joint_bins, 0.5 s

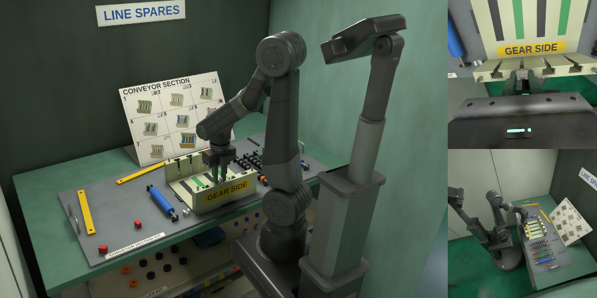R joints -26 15 117 0 48 21, 353 72 126, 0 0 -100, 9 -100 0, 23. Torso joints 479. Base. Camera -639 606 873, 76 -42 -49, -48 -88 1

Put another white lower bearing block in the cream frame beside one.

128 129 128 128 127 129 84 128 128 128 128
